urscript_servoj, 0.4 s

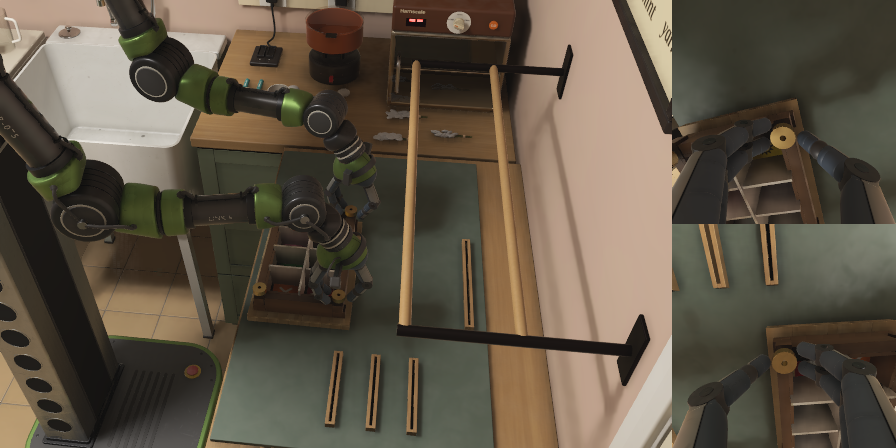R joints -12 13 78 -7 -54 -168, 600 -124 86, -4 0 -100, -100 -4 4, 29, tips 0 -23 145, 12 22 147, -12 22 147. L joints -11 14 77 7 -54 168, 601 115 85, -4 2 -100, 94 -34 -4, 28, tips 0 23 145, 12 -22 147, -12 -22 146. Torso joints 839. Base. Camera 682 -977 1091, -7 72 -69, 99 11 1
servoj([-0.2040, 0.2287, 1.3592, -0.1243, -0.9363, -2.9373]) # right
rq_move(197) # right
set_thumb([0.000, -0.023, 0.145]) # right
set_index([0.012, 0.022, 0.147]) # right
set_middle([-0.012, 0.022, 0.147]) # right
servoj([-0.1839, 0.2402, 1.3417, 0.1217, -0.9346, 2.9393]) # left
rq_move(197) # left
set_thumb([0.000, 0.023, 0.145]) # left
set_index([0.012, -0.022, 0.147]) # left
set_middle([-0.012, -0.022, 0.146]) # left
set_torso([0.839])
set_base([0.000, 0.000, 0.0000])

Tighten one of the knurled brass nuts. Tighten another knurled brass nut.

servoj([-0.2144, 0.2354, 1.3509, -0.1938, -0.9509, -2.8209]) # right
rq_move(222) # right
set_thumb([0.000, -0.018, 0.145]) # right
set_index([0.012, 0.016, 0.147]) # right
set_middle([-0.012, 0.016, 0.147]) # right
servoj([-0.1741, 0.2405, 1.3405, 0.1899, -0.9402, 2.8213]) # left
rq_move(219) # left
set_thumb([0.000, 0.018, 0.145]) # left
set_index([0.012, -0.016, 0.147]) # left
set_middle([-0.012, -0.017, 0.146]) # left
set_base([0.000, 0.000, -0.0001])
